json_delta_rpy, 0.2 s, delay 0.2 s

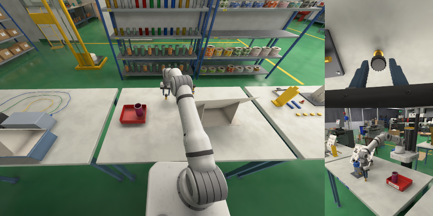R 779 112 922, -1 1 -100, 6 100 1, 39. Base. Head 0 49. Camera 3 150 1604, 66 0 -75, 0 -100 0

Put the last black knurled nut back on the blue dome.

{"arm": {"position": {"x": 0.7, "y": 0.0, "z": -0.5}}}
